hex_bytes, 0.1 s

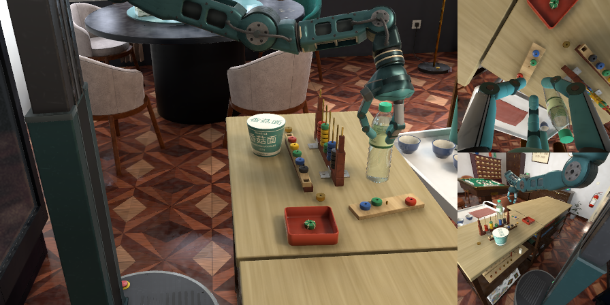R 336 489 1019, 0 100 0, -22 0 98, 32, tips 0 -24 152, 21 12 152, -21 12 152. Base. Camera 1492, -2 46 89, 100 4 0

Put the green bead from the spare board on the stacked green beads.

7F6807877800800800CA0800800800800800800800800800800800800
